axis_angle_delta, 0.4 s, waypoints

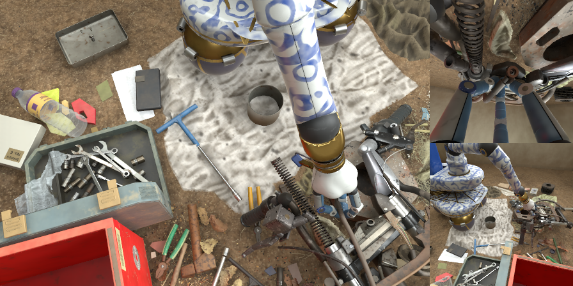R 659 -49 184, 52 22 -83, -8 98 21, 0, tips 0 -12 146, 4 1 147, -8 2 147. Camera 750 -337 991, -37 8 -93, 29 96 -3

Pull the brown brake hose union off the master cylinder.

position: 0.1 0.2 -0.6; rotation: -0.31 0.28 -0.91 0.1; gripper: 0.0; thumb: 0.0 0.0 0.0; index: -0.2 0.0 -0.1; middle: 0.3 0.1 -0.1
